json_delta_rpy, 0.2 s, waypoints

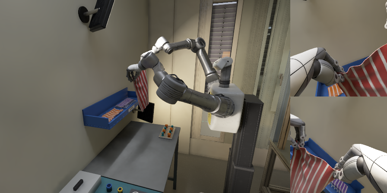R 637 -44 701, 16 5 -99, 97 20 16, 0, tips 17 44 135, 24 55 136, 7 51 135, -11 52 132. L 662 134 637, 28 -39 -88, -95 0 -30, 0, tips 17 -42 136, 28 -52 135, 7 -54 137, -11 -51 131. Base. Camera 216 1178 831, 31 -91 -28, -95 -32 -1

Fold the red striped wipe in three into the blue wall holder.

{"right": {"position": {"x": 3.5, "y": 16.6, "z": -2.6}, "rotation": {"roll": 0.4, "pitch": -2.9, "yaw": 1.0}, "thumb": {"thumb_x": 2.6, "thumb_y": 24.0, "thumb_z": -9.5}, "index": {"index_x": -2.7, "index_y": -15.5, "index_z": -6.5}, "middle": {"middle_x": -0.8, "middle_y": -7.2, "middle_z": -3.8}}, "left": {"position": {"x": -2.0, "y": 24.9, "z": 12.5}, "rotation": {"roll": 5.4, "pitch": -1.5, "yaw": 0.9}, "thumb": {"thumb_x": 2.5, "thumb_y": -25.3, "thumb_z": -10.6}, "index": {"index_x": -6.2, "index_y": 12.5, "index_z": -5.9}, "middle": {"middle_x": -1.1, "middle_y": 9.9, "middle_z": -5.1}, "ring": {"ring_x": 0.0, "ring_y": 0.2, "ring_z": -0.1}}, "base": {"forward": 0.1, "left": 0.0, "turn_left": 0.0}}
